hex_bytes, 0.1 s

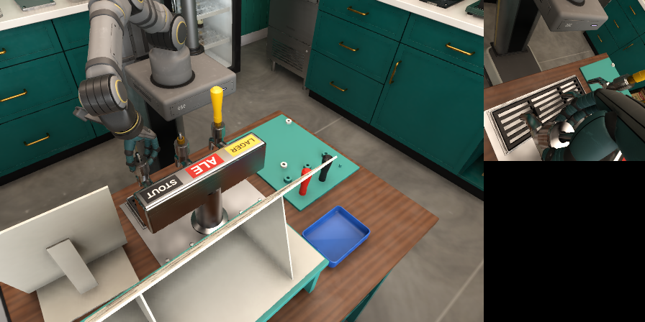R -221 540 531, -16 95 -26, 50 30 81, 32, tips 13 16 104, 20 60 105, 5 61 105. Base. Camera 747, 1 71 71, 100 -2 0

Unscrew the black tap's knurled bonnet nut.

7FB7FC8017F6813847C7F7F37A880E80A82E8077FF82E807800800800
